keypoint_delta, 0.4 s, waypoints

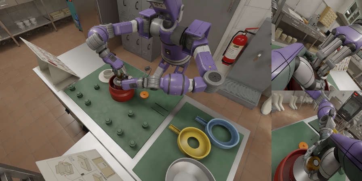R -119 541 582, 1 100 0, 88 -1 -48, 42, tips 15 18 124, 24 76 126, 6 75 125, -10 40 66. L -116 567 577, -57 29 77, 80 0 59, 26, tips 15 -18 124, 16 -73 126, 6 -45 65, -10 -42 58. Base. Camera 1585, -3 77 64, 100 4 0

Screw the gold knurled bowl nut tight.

R500500500507500497491501505t500505500i500495500m500495500r500501500 L500500500488500492512500510t499492499i500507499m500500500r500500499 B500500500
